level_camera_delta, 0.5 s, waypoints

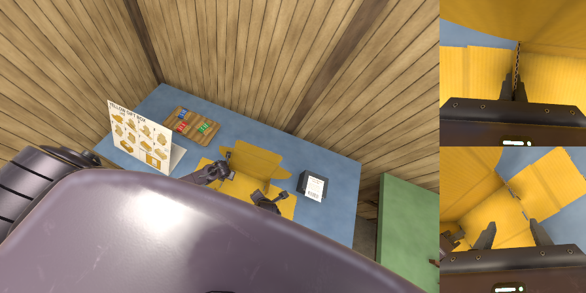R 192 761 143, 17 91 39, 61 21 -76, 62. L 31 861 296, 10 97 24, 91 0 -40, 3. Base. Camera 878, 0 88 48, 100 0 0

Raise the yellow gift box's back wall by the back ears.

R470502476505536515520 L498506498498500501497 B500500500
